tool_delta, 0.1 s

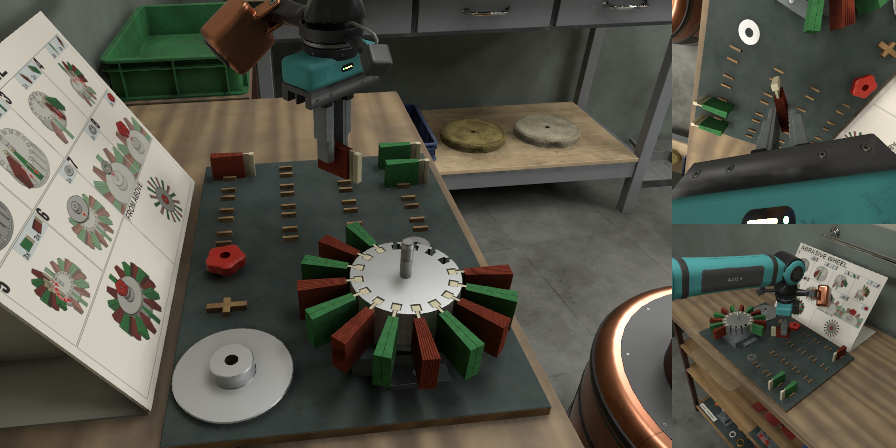R -8 315 618, -1 100 0, -70 0 -72, 13. Camera 441, -1 57 82, 100 1 0

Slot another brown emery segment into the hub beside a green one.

R574519500500501548487
